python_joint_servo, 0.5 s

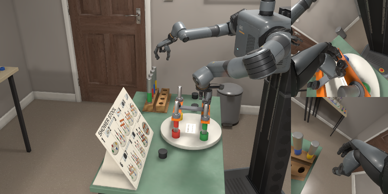R joints -31 63 17 123 37 -64 50, 430 -521 234, 0 -1 -100, 86 -51 0, 49, tips 17 14 124, 26 79 124, 6 80 125, -13 41 67. L joints 75 67 -97 136 98 -37 -46, 322 47 178, 0 1 -100, 44 90 0, 41, tips 16 -18 123, 26 -75 124, 6 -75 124, -13 -40 67. Torso joints 718. Base. Camera 801 1314 916, -12 -88 -46, -99 15 -3
right.servo_j([-0.549, 1.099, 0.305, 2.152, 0.641, -1.124, 0.878])
right.gripper.move(0.049)
right.move_thumb(0.017, 0.014, 0.124)
right.move_index(0.026, 0.079, 0.124)
right.move_middle(0.006, 0.080, 0.125)
right.move_ring(-0.013, 0.041, 0.067)
left.servo_j([1.311, 1.170, -1.696, 2.382, 1.717, -0.652, -0.798])
left.gripper.move(0.041)
left.move_thumb(0.016, -0.018, 0.123)
left.move_index(0.026, -0.075, 0.124)
left.move_middle(0.006, -0.075, 0.124)
left.move_ring(-0.013, -0.040, 0.067)
torso.move(0.718)
base.move(0.000, 0.000, 0.000)

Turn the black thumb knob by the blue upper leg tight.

right.servo_j([-0.551, 1.098, 0.305, 2.155, 0.638, -1.124, 0.879])
right.move_index(0.027, 0.080, 0.125)
right.move_ring(-0.013, 0.041, 0.066)
left.servo_j([1.301, 1.209, -1.732, 2.431, 1.576, -0.576, -0.623])
